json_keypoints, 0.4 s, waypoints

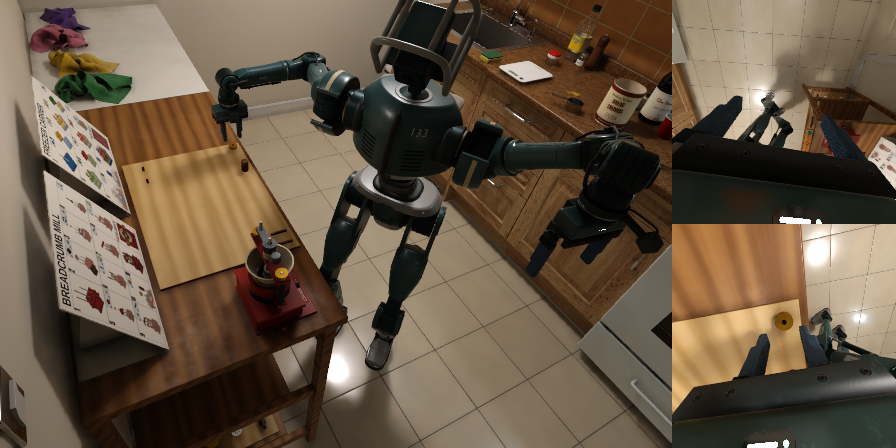R 54 -592 68, 0 1 -100, -85 52 1, 42. L 438 432 433, 0 1 -100, 72 -69 0, 110. Base. Camera 1095 266 989, -66 -27 -71, -47 88 10
{"right": {"points": [54.8, -593.8, 188.5, 81.0, -608.4, 68.2, 27.6, -576.0, 68.8]}, "left": {"points": [438.0, 431.4, 552.6, 485.1, 387.1, 432.4, 391.1, 476.9, 432.8]}, "base": [0.0, 0.0, 0.000]}

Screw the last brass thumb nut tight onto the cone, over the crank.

{"right": {"points": [50.5, -596.0, 144.6, 76.1, -613.2, 24.4, 23.8, -577.9, 24.8]}, "left": {"points": [437.8, 431.4, 552.8, 484.9, 387.1, 432.6, 390.9, 476.9, 433.1]}}
